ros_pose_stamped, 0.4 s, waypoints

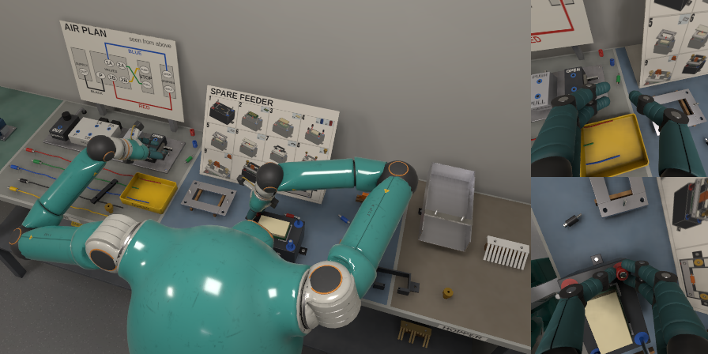R 331 43 955, 18 27 -95, 97 -23 12, 6, tips 0 -12 145, 12 11 147, -12 11 146. L 412 390 1017, 71 -19 -68, -25 -97 0, 26, tips 0 22 145, 12 -21 147, -12 -21 147. Base. Camera -389 -274 2054, 59 23 -77, 33 -94 -3
right_pose: {position: {x: 0.3311, y: 0.0433, z: 0.9548}, orientation: {x: -0.769, y: -0.618, z: -0.156, w: 0.050}}
right_gripper: {position: 0.0059}
right_thumb: {thumb_x: 0.0000, thumb_y: -0.0119, thumb_z: 0.1451}
right_index: {index_x: 0.0115, index_y: 0.0108, index_z: 0.1468}
right_middle: {middle_x: -0.0115, middle_y: 0.0114, middle_z: 0.1462}
left_pose: {position: {x: 0.4116, y: 0.3896, z: 1.0173}, orientation: {x: 0.909, y: -0.117, z: 0.398, w: 0.052}}
left_gripper: {position: 0.0257}
left_thumb: {thumb_x: 0.0000, thumb_y: 0.0219, thumb_z: 0.1452}
left_index: {index_x: 0.0115, index_y: -0.0209, index_z: 0.1466}
left_middle: {middle_x: -0.0115, middle_y: -0.0209, middle_z: 0.1466}
base: {forward: 0.0000, left: 0.0000, turn_left: 0.000}

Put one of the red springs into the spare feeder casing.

right_pose: {position: {x: 0.3312, y: 0.0427, z: 0.9577}, orientation: {x: -0.769, y: -0.618, z: -0.155, w: 0.050}}
right_gripper: {position: 0.0210}
right_thumb: {thumb_x: 0.0000, thumb_y: -0.0216, thumb_z: 0.1453}
right_index: {index_x: 0.0115, index_y: 0.0211, index_z: 0.1460}
right_middle: {middle_x: -0.0115, middle_y: 0.0205, middle_z: 0.1463}
left_pose: {position: {x: 0.4981, y: 0.3830, z: 0.9901}, orientation: {x: 0.942, y: -0.123, z: 0.309, w: 0.039}}
left_gripper: {position: 0.0260}
left_thumb: {thumb_x: 0.0000, thumb_y: 0.0221, thumb_z: 0.1449}
left_index: {index_x: 0.0115, index_y: -0.0207, index_z: 0.1462}
left_middle: {middle_x: -0.0115, middle_y: -0.0207, middle_z: 0.1462}
base: {forward: 0.0000, left: -0.0002, turn_left: 0.000}
